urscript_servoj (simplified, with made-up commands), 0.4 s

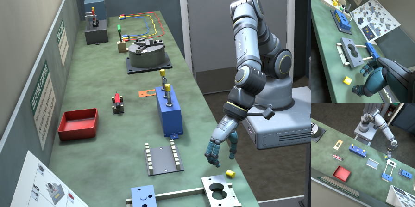R joints -32 30 41 93 -61 48 75, 339 446 50, 1 0 -100, 90 45 0, 37, tips 12 14 105, 18 64 105, 3 64 105. Torso joints 465. Base. Camera 530 1400 685, -3 -90 -42, -99 8 -11
servoj([-0.5585, 0.5239, 0.7160, 1.6205, -1.0697, 0.8338, 1.3050])
rq_move(137)
set_thumb([0.012, 0.014, 0.105])
set_index([0.018, 0.064, 0.105])
set_middle([0.003, 0.064, 0.105])
set_torso([0.465])
set_base([0.000, 0.000, 0.0000])

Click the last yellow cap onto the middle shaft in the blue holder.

servoj([-0.5324, 0.5218, 0.7339, 1.6465, -1.0724, 0.7660, 1.2439])
rq_move(169)
set_thumb([0.012, 0.020, 0.105])
set_index([0.018, 0.060, 0.105])
set_middle([0.003, 0.059, 0.105])
